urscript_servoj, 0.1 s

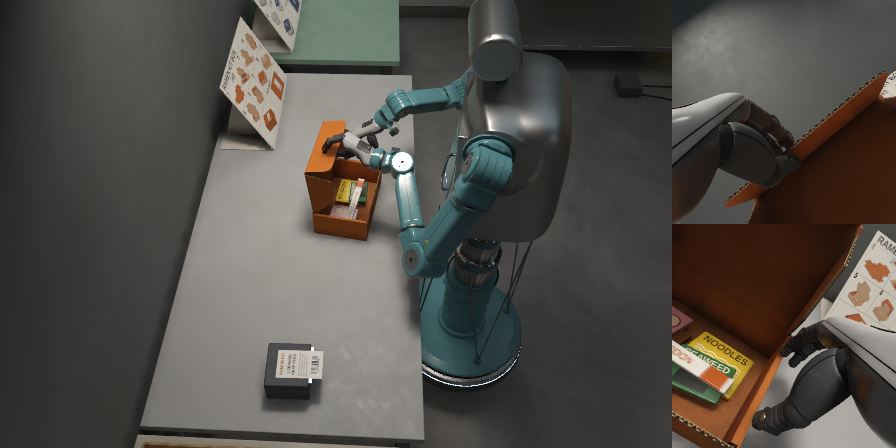R joints 16 31 -36 123 14 -77 51, 416 -132 97, 0 21 -98, 100 1 1, 71, tips 14 5 125, 23 94 125, 4 90 125. L joints 24 19 -60 122 -55 -64 67, 477 28 255, 83 -10 -55, -54 7 -84, 0, tips 17 -41 122, 23 -55 124, 4 -56 125. Torso joints 366. Base. Camera 130 1323 1485, 16 -63 -76, -97 -23 -2
servoj([0.2786, 0.5426, -0.6301, 2.1555, 0.2401, -1.3394, 0.8877]) # right
rq_move(66) # right
set_thumb([0.014, 0.005, 0.125]) # right
set_index([0.023, 0.094, 0.125]) # right
set_middle([0.004, 0.090, 0.125]) # right
servoj([0.4152, 0.3334, -1.0526, 2.1212, -0.9555, -1.1127, 1.1688]) # left
rq_move(255) # left
set_thumb([0.017, -0.041, 0.122]) # left
set_index([0.023, -0.055, 0.124]) # left
set_middle([0.004, -0.056, 0.125]) # left
set_torso([0.366])
set_base([0.000, 0.000, 0.0000])

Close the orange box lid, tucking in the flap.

servoj([0.2956, 0.5311, -0.6403, 2.1046, 0.2788, -1.3651, 0.8733]) # right
rq_move(69) # right
set_thumb([0.015, 0.004, 0.125]) # right
set_index([0.021, 0.089, 0.126]) # right
set_middle([0.004, 0.089, 0.125]) # right
servoj([0.4189, 0.3304, -1.0506, 2.1053, -0.9261, -1.1117, 1.1650]) # left
set_thumb([0.017, -0.040, 0.122]) # left
set_index([0.023, -0.056, 0.124]) # left
set_middle([0.004, -0.057, 0.125]) # left
set_torso([0.365])
